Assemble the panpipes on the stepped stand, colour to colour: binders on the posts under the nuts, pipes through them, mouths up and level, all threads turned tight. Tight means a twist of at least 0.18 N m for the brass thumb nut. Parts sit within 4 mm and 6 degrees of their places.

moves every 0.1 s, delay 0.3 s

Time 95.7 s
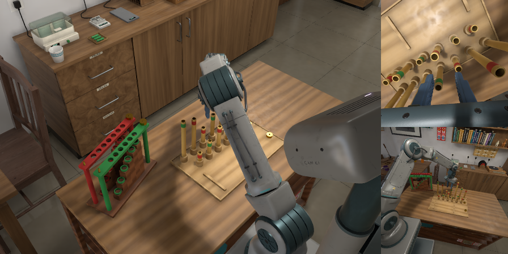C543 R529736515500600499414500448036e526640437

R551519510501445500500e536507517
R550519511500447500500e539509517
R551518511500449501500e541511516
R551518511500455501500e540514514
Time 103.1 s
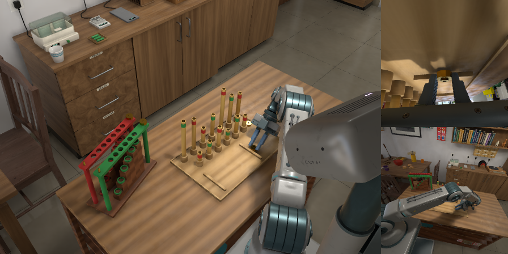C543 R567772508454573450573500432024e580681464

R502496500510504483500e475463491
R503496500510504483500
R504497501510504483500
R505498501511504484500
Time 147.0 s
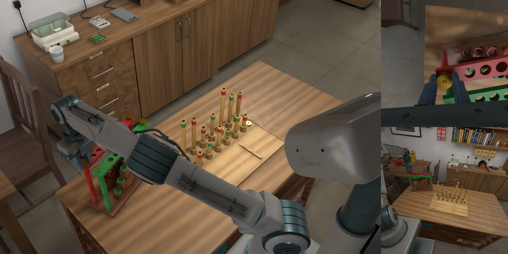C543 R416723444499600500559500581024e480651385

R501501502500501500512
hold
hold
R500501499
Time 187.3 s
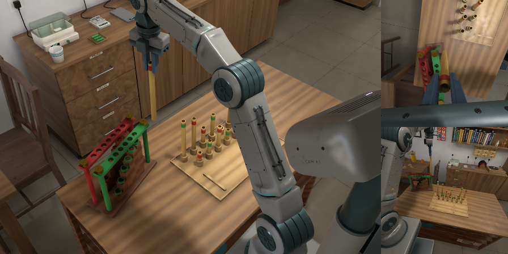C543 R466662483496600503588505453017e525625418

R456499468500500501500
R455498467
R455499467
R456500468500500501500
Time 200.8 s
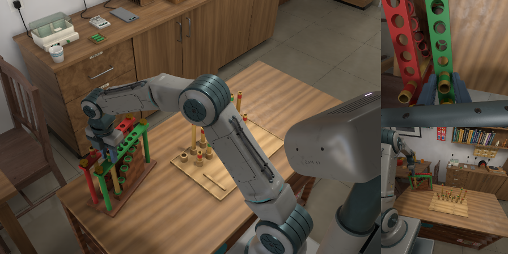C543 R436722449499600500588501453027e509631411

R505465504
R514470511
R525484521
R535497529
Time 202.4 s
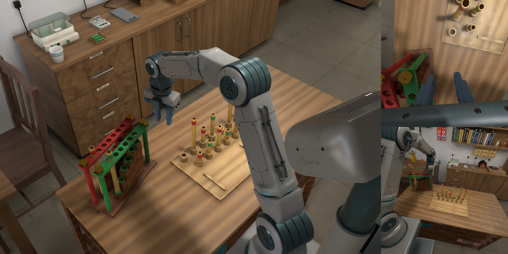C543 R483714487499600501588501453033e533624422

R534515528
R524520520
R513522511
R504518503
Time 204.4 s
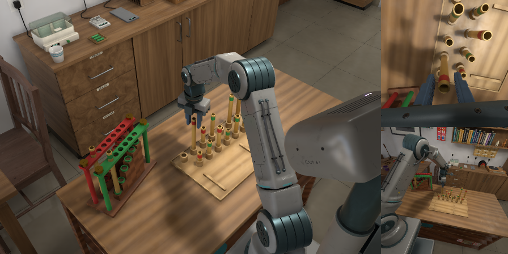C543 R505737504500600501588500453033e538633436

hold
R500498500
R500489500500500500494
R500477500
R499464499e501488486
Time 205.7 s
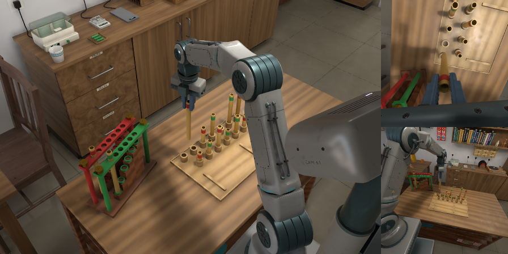C543 R497708495500600501588501453017e538622420

R462476471
R460475472500500501500
R459475474
R458475476
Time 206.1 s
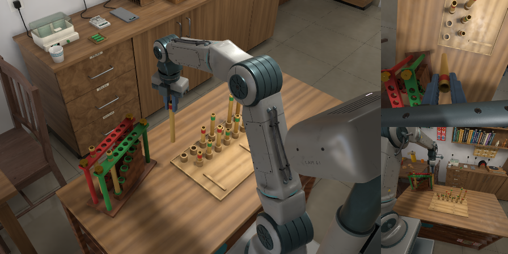C543 R481697481500600501588501453017e534619413

R457476478
R456476481
R455476482
R454476485501500501500
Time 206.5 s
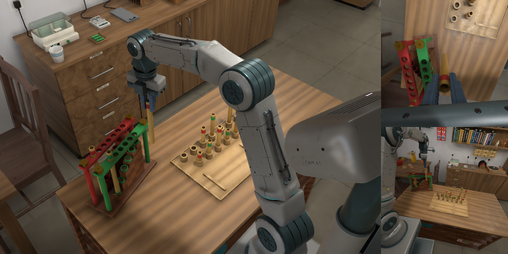C543 R464687471499600501588502453017e528620411

R454476487
R454479489
R455486491
R463503493
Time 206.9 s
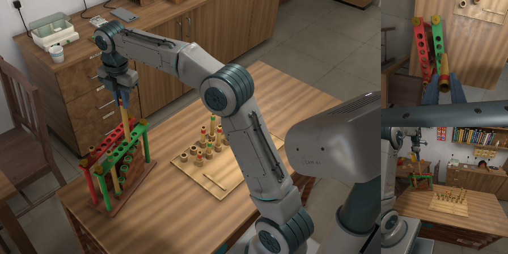C543 R442675463498600502588503453017e515627413

R473519495
R487525497
R495524499
R500514500
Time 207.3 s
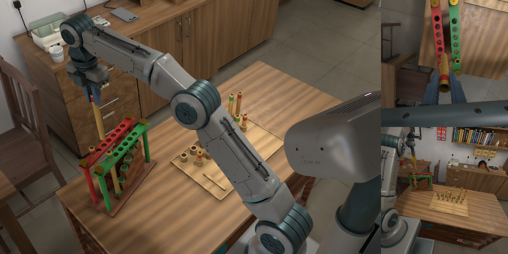C543 R427674459498600502588502453017e500640415

hold
hold
hold
hold
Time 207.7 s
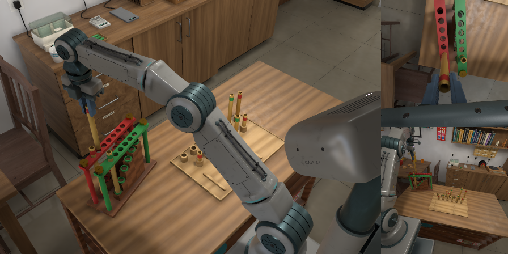C543 R425681459498600502588503453017e501639415

hold
R500500501
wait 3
R500504499
R500509499
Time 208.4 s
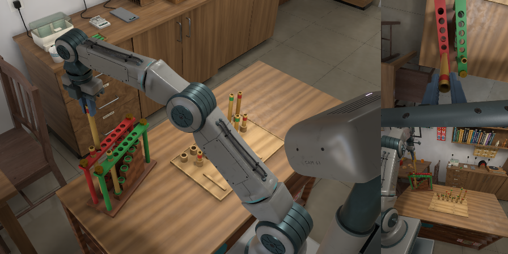C543 R425681459498600502588503453017e501639415

R500512499
R500514500
R499524500
R499535501499500499500
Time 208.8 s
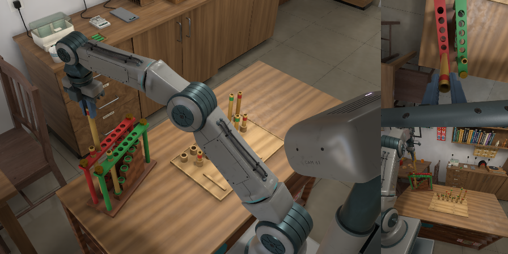C543 R425685459498600502588503453017e502638415

R499542501
R499545501499500499500
R500546500
R500544500
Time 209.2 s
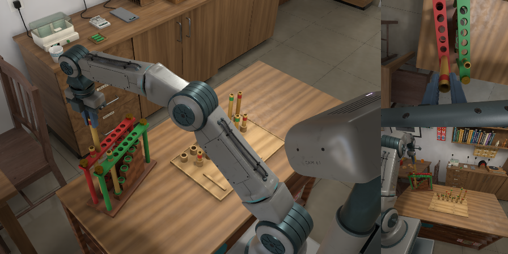C543 R424698459499600501588501453017e502639416

R500537500
R500528500
R500518500
R500511500
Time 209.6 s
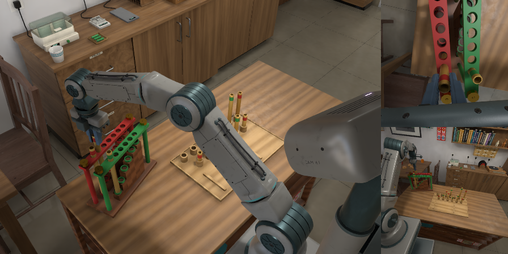C543 R424716459499600500588501453017e501642418

R500505500
hold
hold
R500500499500500500510
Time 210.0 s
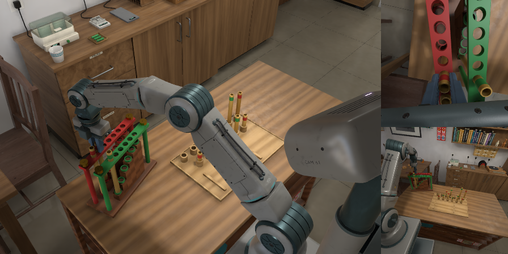C543 R424722459499600501588501453017e500643418

hold
hold
hold
R500494500
R500482501
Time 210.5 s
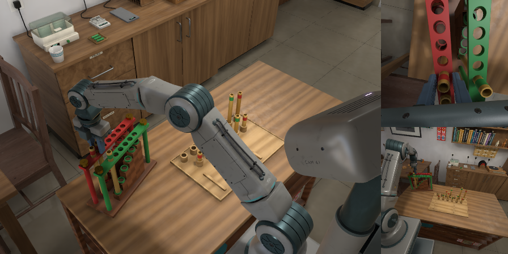C543 R424722459499600501588501453027e500643418

R503470502500500500506
R509463506
R519470513
R532486523
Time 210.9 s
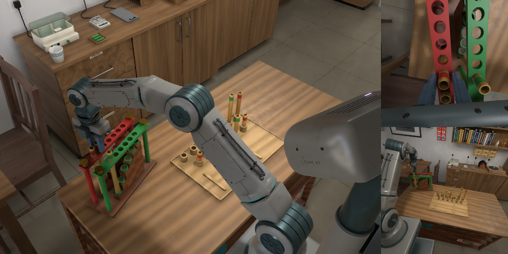C543 R424717459499600500588501453027e501641418

R542499530
R546503533
R547504532
R547505532
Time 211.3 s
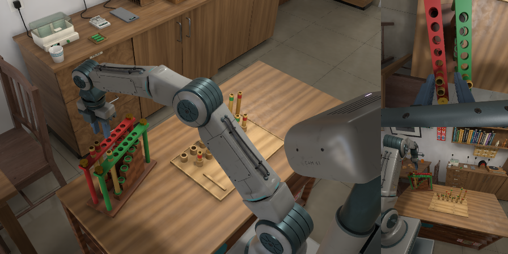C543 R437708468499600501588501453033e509635419

R547506533
R547506533
R546505533
R547504533
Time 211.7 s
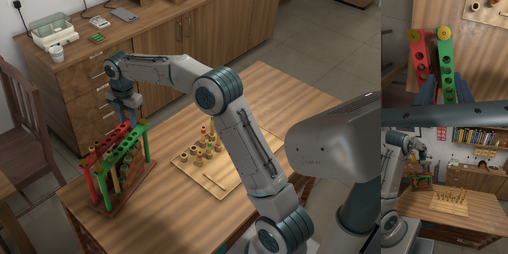C543 R454710480499600501588501453033e520631424

R547505533
R547506533
R546506533e515503512
R546505533
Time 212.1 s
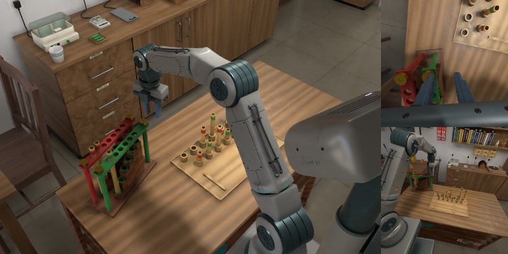C543 R474712494499600501588501453033e529631429

R546505532
R547505532
R547505533
R547505533
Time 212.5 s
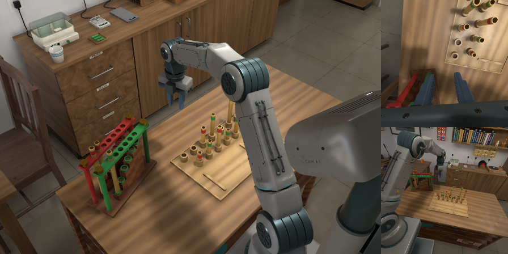C543 R494714508499600501588501453033e536633434

R547506533
R547506533
R546505533
R546505533
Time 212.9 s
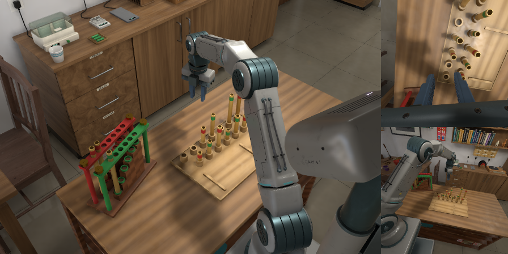C543 R514716522500600501588501453033e544638442

R544508531
R541513528
R530519521
R516523512
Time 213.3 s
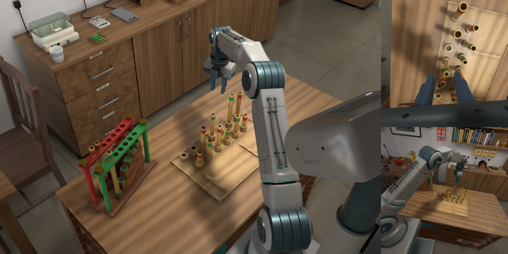C543 R534719536500600501588500453033e551648451

R505519504
R501509501
hold
hold
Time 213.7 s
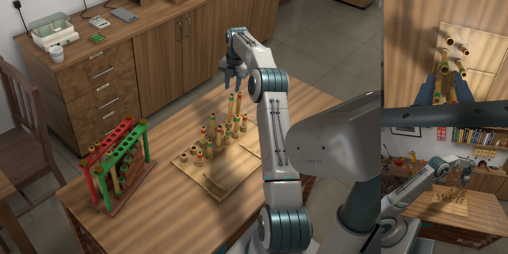C543 R544727543500600501588500453033e555656456

hold
hold
R500509499
R500518499
R500523499
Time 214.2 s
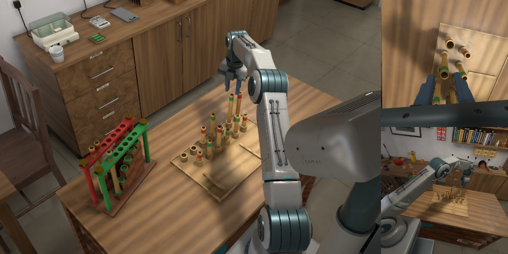C543 R544728543500600501588500453033e555656456

R500521499
R500517499
R500511500
R500505500
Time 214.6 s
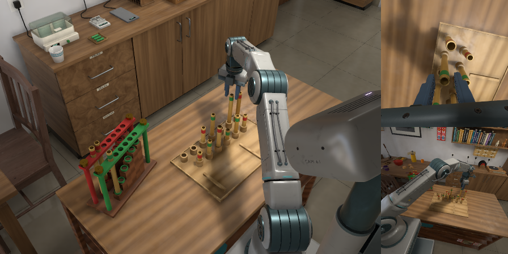C543 R544737543500600501588500453033e555658457

hold
hold
R500500500500500500479
hold
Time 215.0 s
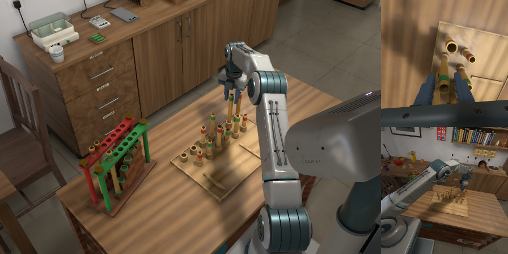C543 R544739543500600501588500453033e555659458

hold
hold
R500493500
R500482500500500500494
R499468500
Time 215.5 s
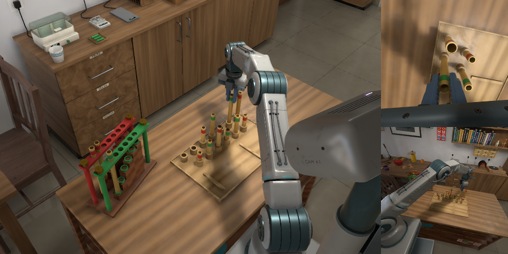C543 R544739543500600501588500453017e555659458

R499457499
R496450496
R491447492
R484449487
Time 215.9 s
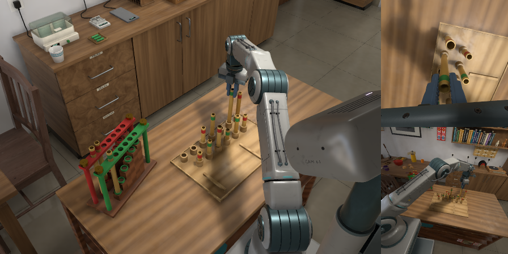C543 R544727543500600501588500453017e555655456

R477453481
R471460475
R465468470
R461476468
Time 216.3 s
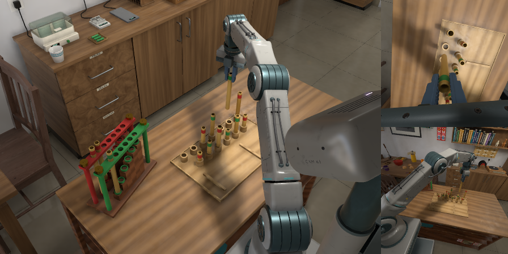C543 R538706538500600501588501453017e552646450

R459483466
R459487465
R458489464
R457490464
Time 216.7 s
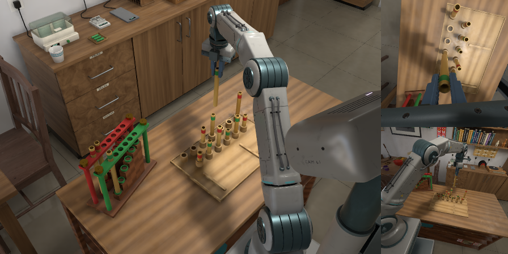C543 R522695524500600501588501453017e547635439

R457490464
R458490465
R458490465
R458490465
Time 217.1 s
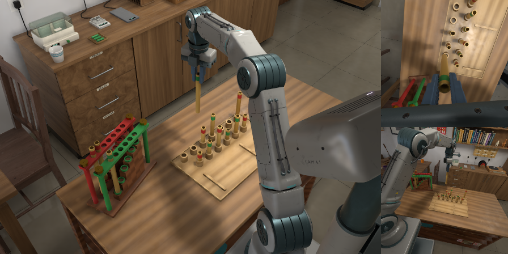C543 R502690507500600501588501453017e542627429

R458489464
R458490464
R458490465
R458490465
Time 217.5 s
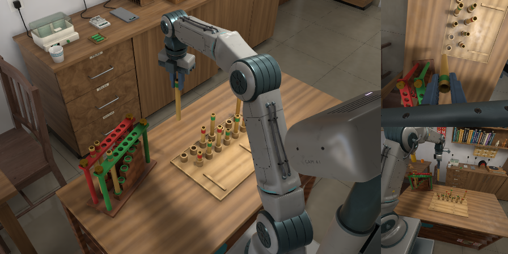C543 R484686492500600501588501453017e536623422

R457490465
R457490464
R458490464
R458490465
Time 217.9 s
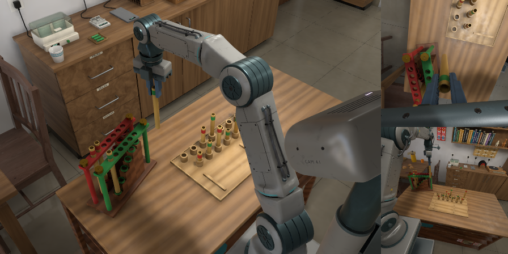C543 R468682479500600501588501453017e530622416

R458490465
R461494468
R466502472
R476511480
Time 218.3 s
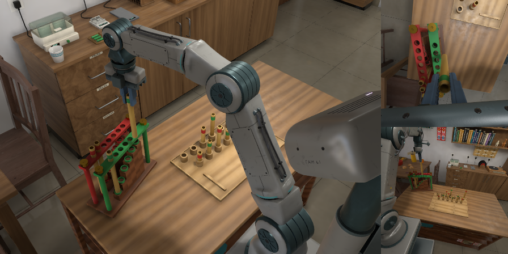C543 R450678464500600500588501453017e522624413

R488519489
R496518496
hold
hold
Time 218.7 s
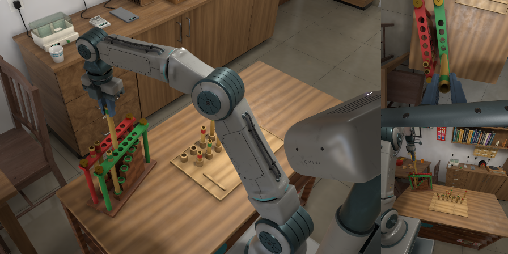C543 R439682455500600500588500453017e516626411

hold
R501504500
R501509500
R500511500
R500513500
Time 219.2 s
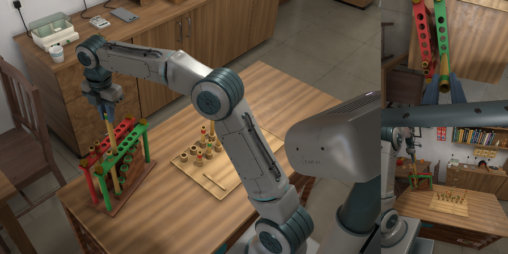C543 R439684455499600500588501453017e516626411

R500522500
R500532500
R500540500
R500543500
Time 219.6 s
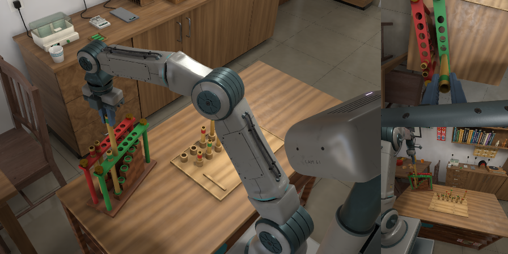C543 R439690455499600500588501453017e516626412

R501543500
R501542500
R500534500
R500525500
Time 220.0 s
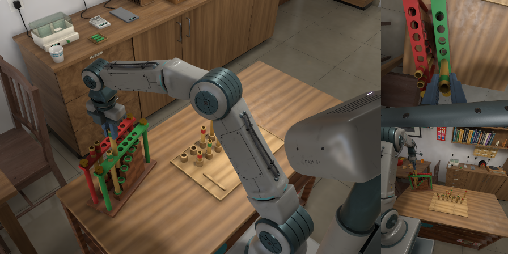C543 R439709455500600500588501453017e514628414

R500516499
R500511499
R500505500
hold
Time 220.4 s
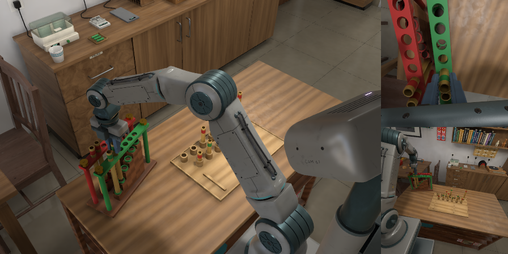C543 R439720455500600500588500453017e512631416

hold
R500501500500500500510
hold
hold
